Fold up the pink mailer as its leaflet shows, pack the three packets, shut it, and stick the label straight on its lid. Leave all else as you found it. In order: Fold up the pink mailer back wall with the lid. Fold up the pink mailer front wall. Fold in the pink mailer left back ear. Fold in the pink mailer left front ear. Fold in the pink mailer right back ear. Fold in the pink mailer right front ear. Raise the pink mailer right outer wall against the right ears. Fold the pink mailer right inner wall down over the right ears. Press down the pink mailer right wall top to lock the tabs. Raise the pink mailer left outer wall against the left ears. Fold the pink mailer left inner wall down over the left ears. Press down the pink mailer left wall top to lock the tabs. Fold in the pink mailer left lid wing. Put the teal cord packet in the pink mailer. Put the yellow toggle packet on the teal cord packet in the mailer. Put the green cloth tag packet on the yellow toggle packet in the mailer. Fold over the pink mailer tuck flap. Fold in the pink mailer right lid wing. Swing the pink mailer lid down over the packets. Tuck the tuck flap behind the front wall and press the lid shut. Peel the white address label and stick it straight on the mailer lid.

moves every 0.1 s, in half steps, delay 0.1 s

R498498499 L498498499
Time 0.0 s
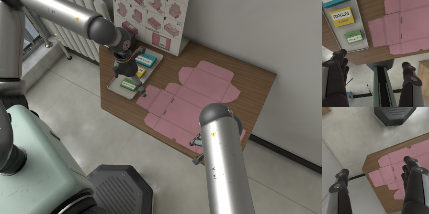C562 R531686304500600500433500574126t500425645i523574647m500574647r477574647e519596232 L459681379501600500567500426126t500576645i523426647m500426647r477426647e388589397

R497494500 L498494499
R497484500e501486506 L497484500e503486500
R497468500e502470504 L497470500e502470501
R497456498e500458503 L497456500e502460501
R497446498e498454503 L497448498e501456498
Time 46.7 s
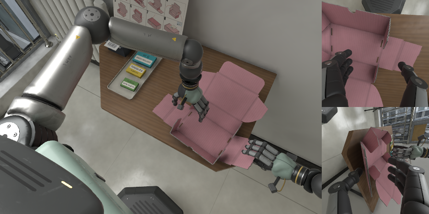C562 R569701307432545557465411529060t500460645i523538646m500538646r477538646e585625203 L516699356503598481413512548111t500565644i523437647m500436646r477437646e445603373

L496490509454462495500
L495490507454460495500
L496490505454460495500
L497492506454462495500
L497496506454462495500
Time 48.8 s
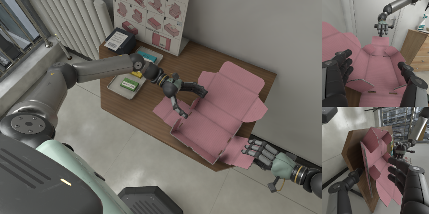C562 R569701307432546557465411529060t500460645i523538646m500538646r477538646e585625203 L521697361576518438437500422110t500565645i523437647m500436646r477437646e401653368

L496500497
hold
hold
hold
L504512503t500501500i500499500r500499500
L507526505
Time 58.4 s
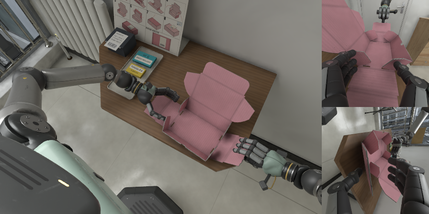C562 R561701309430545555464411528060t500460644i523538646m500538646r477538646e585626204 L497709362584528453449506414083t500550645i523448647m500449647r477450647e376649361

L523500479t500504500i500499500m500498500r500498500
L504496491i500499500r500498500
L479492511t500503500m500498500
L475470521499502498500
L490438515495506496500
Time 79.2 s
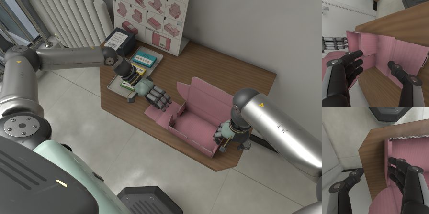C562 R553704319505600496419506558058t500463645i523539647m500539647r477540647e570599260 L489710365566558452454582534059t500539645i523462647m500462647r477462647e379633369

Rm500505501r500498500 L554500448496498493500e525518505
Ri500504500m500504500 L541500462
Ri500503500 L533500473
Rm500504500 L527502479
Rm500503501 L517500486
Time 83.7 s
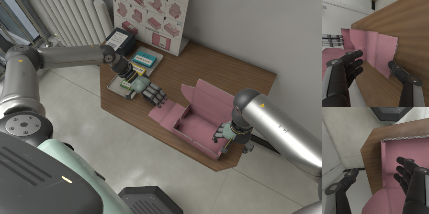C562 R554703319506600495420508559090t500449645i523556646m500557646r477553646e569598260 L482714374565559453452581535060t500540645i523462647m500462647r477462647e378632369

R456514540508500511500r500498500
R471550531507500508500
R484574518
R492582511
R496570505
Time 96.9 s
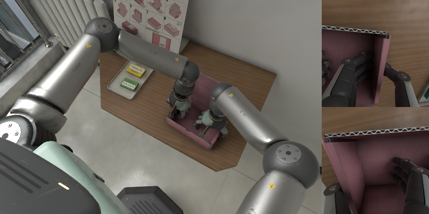C562 R539722340498600501419498559090t500447645i523549646m500555647r477550646e555614277 L504719365490599508419487558003t500512643i523491644m500490645r477490645e449611371

Rt500505501i500501501m500495500 L491508505t500501500i500500501m500499500r500499500
Ri500502501 L491506505i500499500
Rm500495500 L491502505t500501500
L494490501i500499499m500499500r500499500
Rt500504500i500501501m500496500 L497470499501500502500t500503500i500498500m500497500r500497500
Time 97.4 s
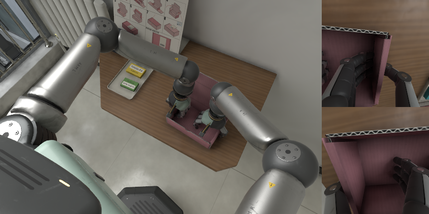C562 R539722341498600501419498559086t500448645i523550646m500552646r477551646e555614277 L504719366490599508419487558008t500514644i523489645m500489645r477488645e449611371

Rr500498501 L497442499t500508500i500492500m500492500r500492500e501454497
L496424502t500512501i500486501m500487501r500487501e495430496
L489422506497500499500t500514501i500486501m500486501r500486501
Rm500498501 L482432512496500497500t500514501i500487501m500487501r500487501e466448505
L470458521495500496500t500514501i500488501m500488501r500488501e461458508
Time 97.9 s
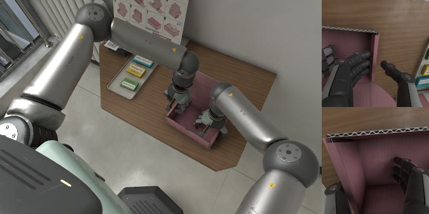C562 R539722341498600501419498559082t500449645i523551647m500549646r477551647e556614277 L502702367490599507419487558033t500526645i523475646m500475646r477474646e444596372

Rt500502500i500500501m500499501r500497501 L463486524495500496500t500510500e454476511
L473498517i500494500r500495500e471498509
Rr500497500 L489500506499500498500m500497500e488504504
Rm500501500r500497500
Rr500497500
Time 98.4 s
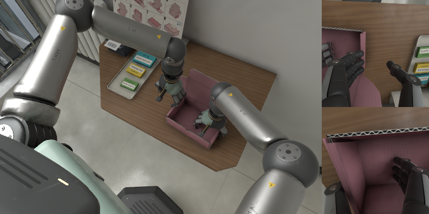C562 R539722341498600502419498559082t500449645i523550647m500548647r477550647e556614277 L496699371493600505419491558055t500537645i523464646m500465647r477465647e436593374

Rt500502500 L501502497
L503514496
Rm500501500 L504528495500502500500
Rm500502500r500497500 L503532496
L502526499
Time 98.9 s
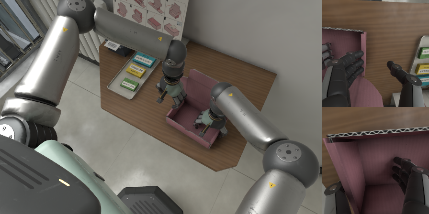C562 R539722341498600501419498559082t500449645i523550647m500549647r477550647e556614277 L497702371493600505420491559056t500537645i523464646m500464647r477464647e438595374

L500526500
Rt500501500i500499500m500502500 L496532502r500498501
Rr500499500 L495530503m500497501r500496502
Rm500502500
Lm500494502r500493503
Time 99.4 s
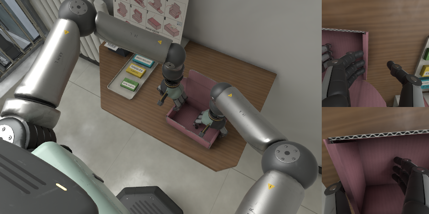C562 R539722341499600502420498559083t500449645i523551647m500550647r477548647e555614277 L498705370496600505420494560052t500537645i523464646m500468645r477468644e437597374

Lm500493503r500492504
Rr500501500 L493528504r500491504
Ri500498500 L493530504m500495502r500490504
Rt500501500i500498501 L491532505m500501500r500489505
Rt500500501 L491532505m500503499r500487506
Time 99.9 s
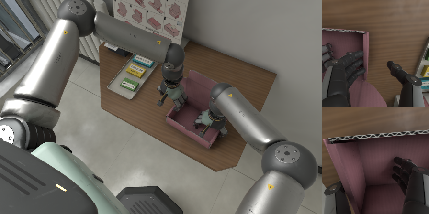C562 R539722341499600502420498559083t500449645i523551646m500550646r477549646e555614277 L498705370497600505420495560059t500537645i523464646m500461648r477469643e437597375

Rt500499500i500497501 L489532506r500485507
Rr500501500 Lr500484507
Lr500482507
L489530506r500481507
Ri500497501r500502500 L489518506r500482506
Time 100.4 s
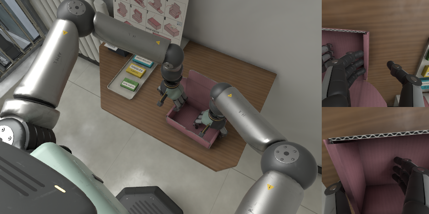C562 R538722341498600502420498559084t500448645i523551646m500550646r477549646e555614277 L498706370497600505420495560057t500537645i523463646m500463647r477460648e438599375

Rm500502501 L495480503m500503500r500503499
Ri500496501 L494464501i500504500r500511497
L491464500i500505500m500505500r500511497
Ri500495501 L494486501r500506498e507490496
Ri500495500 L497510499i500501500m500502500e510498497
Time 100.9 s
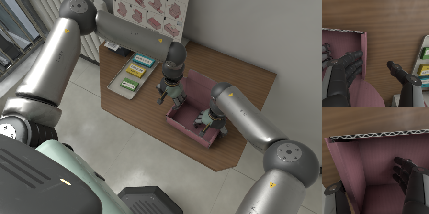C562 R538722341498600502419498559085t500448645i523551647m500550647r477551646e556614277 L496702371493600505420492559055t500537645i523464647m500464647r477462647e437595374

Ri500495500m500501500r500499500 L500520500m500500499e512510498
Ri500495500 L500524500i500499500m500498500
L498532501
Ri500495501 L496538502i500497501m500495501
Li500495502
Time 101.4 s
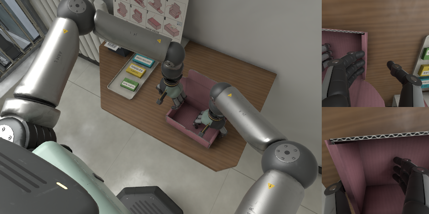C562 R538722341499600502420498559085t500448645i523550646m500551647r477550646e555614277 L497704371495600505420493559051t500537645i523468645m500469645r477465646e437596374

Rm500499501 L491534505i500493503m500491503
Li500491504m500490504
Ri500497501 Li500490505m500488505
L493530504t500501500i500488505m500486505r500499500
L495510503t500502500i500486505m500484505r500498500
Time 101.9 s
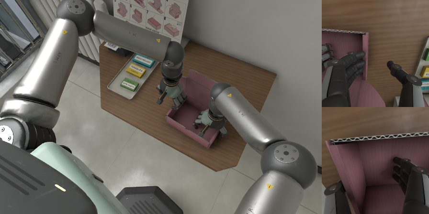C562 R538722341498600502420498559085t500448645i523549647m500551647r477550646e555614277 L497704371496600503420495560051t500537645i523468645m500469644r477464647e436596375

Rm500498500 L497490504506502506500i500486504m500483504
L503470505504512495500t500502500i500487502m500485502r500499500
L502454508503524485500i500500499m500498499
Ri500499501 L495464516501536472500i500506498m500507498
L492484523496546463500i500507498m500508498
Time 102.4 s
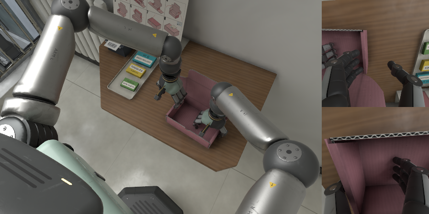C562 R538722341497600501419497559085t500448645i523549647m500550647r477550646e556614277 L497698373500600504425497567068t500539645i523455649m500453648r477462647e431593375

L491494525494548460500m500506499e386518512
Ri500499501 L494494526495550457500e393524503
Rm500498500 L495494525495550457500i500501500
Ri500500501 L494496523493550458500e413548495
Rr500501500 L495496525494550460500e435548494
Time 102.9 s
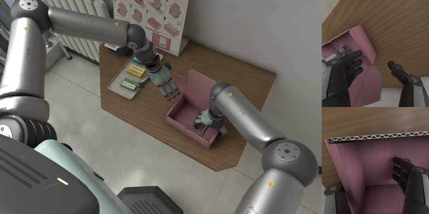C562 R538722341498600501419498559085t500448645i523549647m500550647r477550646e555614277 L496695380539591489471523593060t500539645i523461647m500462647r477462647e397601377

L495498528496548459500e456536494
Ri500501501 L497496529495548457500
L497498529495548457500
L506498540494546455500
L518498554493540454500
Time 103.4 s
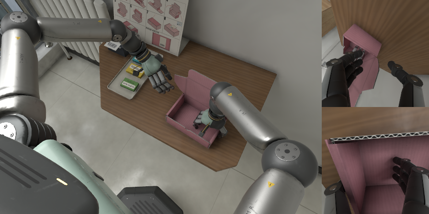C562 R538722341498600501419498559084t500448645i523549647m500550646r477550646e555614277 L495694387559573465520529594060t500539645i523462647m500462647r477462647e391607376

Ri500501501 L530498563491528455500
L540500569490516456500
Rr500500501 L547500549489516458500
Ri500502501 L553496510487526464500
L557492478486532469500
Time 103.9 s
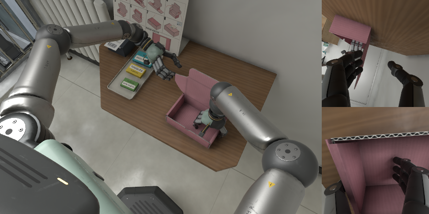C562 R538722341498600501419498559084t500448645i523549647m500550646r477550646e556614277 L504693403571542443554520582060t500539645i523462647m500462647r477462647e409623378

L543492458487530473500
Rm500501500 L522492447492524477500
L495492453499508482500
Rr500499500 L481494456505492488500
Ri500502500 L479496452507480492500
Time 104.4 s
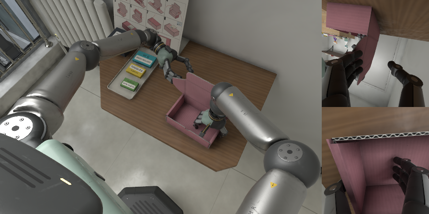C562 R538722341498600501419497559084t500448645i523550647m500549647r477551647e556614277 L512691393563521425574510566060t500539645i523462647m500462647r477462647e424635375

Ri500502500 L496494438510472490500
L521490434514472488500
L555488443516486487500r500496501
L579490462515498490500r500494501
Ri500504500 L577494486514502492500r500496501
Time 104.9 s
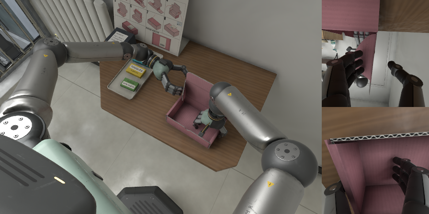C562 R538722341498600501419498559084t500448645i523549646m500550646r477550647e556614277 L514690380578520441561495579059t500539645i523462647m500462647r477464646e401632376

L556496504512502493500
Ri500503501 L527498508r500501500
L512498505i500502500
Rr500498501 L506498503
Rm500499501 L506498503i500503500
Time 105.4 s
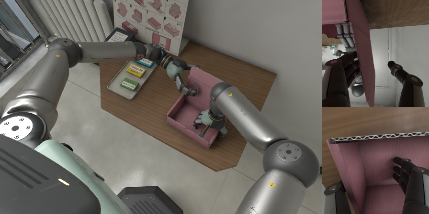C562 R538722341498600501419498559085t500448645i523550646m500551646r477551646e556614277 L526689379578521441562486577060t500539645i523460647m500462647r477461647e411633376

Li500504500
Rr500498500
Li500505499
Rm500499500 Li500506499
L493500495498498501500t500503500i500503500m500497500r500497500
